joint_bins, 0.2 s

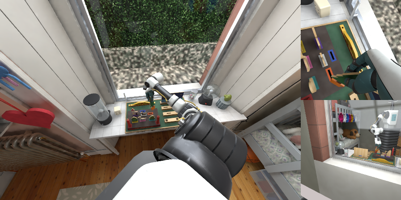R joints 12 42 87 46 -85 4, 420 -479 900, -38 13 -91, 92 -4 -39, 1, tips 15 38 124, 23 54 125, 6 54 125, -10 43 56, -22 42 51. Torso joints 444. Base. Head -47 49. Camera 55 -82 1547, 44 -47 -76, -73 -68 0

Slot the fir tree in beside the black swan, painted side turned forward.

128 124 124 120 130 150 0 128 128 128 128 128 128 128 128 128 128 128 128 128 128 128 128 128 128 128 128 128
